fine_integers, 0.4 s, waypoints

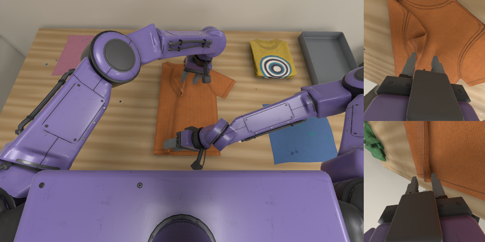R 257 37 43, 1 71 -71, -1 -71 -71, 36. L 542 -30 48, 0 30 -95, -1 -95 -30, 42. Base. Head 0 68. Camera 107 -1 657, 37 0 -93, 0 -100 0
25666,3656,4328,-23561,165,-102,3643,54179,-2993,4850,-28361,148,-33,4222,0,0,0,4,11875

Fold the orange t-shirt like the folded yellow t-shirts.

31058,-10094,10248,-28134,232,10,3643,49979,-1943,13065,-30628,183,-53,4222,4,0,1,-3,11871
